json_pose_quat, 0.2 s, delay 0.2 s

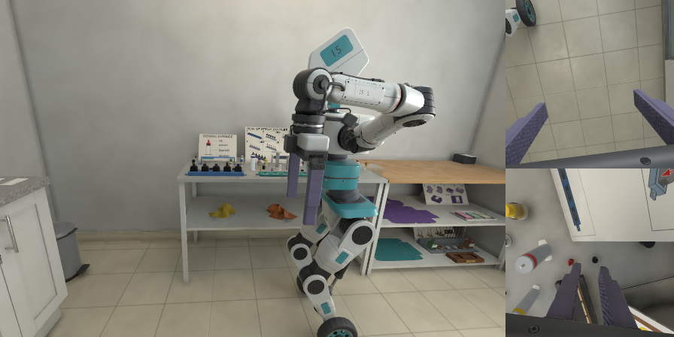R -44 -715 96, 1 1 -100, -40 -92 -1, 27. L 386 600 246, 0 0 -100, 0 100 0, 128. Base. Camera 549 1080 469, -10 -96 -28, -99 10 4
{"right": {"position": [-0.044, -0.715, 0.096], "rotation": [0.004, -0.979, 0.204, -0.002], "gripper": 0.027}, "left": {"position": [0.386, 0.600, 0.246], "rotation": [0.000, 0.000, 1.000, 0.000], "gripper": 0.128}, "base": [0.000, 0.000, 0.000]}

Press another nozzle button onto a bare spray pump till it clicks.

{"right": {"position": [-0.052, -0.719, 0.057], "rotation": [0.000, -0.979, 0.204, 0.000]}, "left": {"position": [0.386, 0.600, 0.244]}}
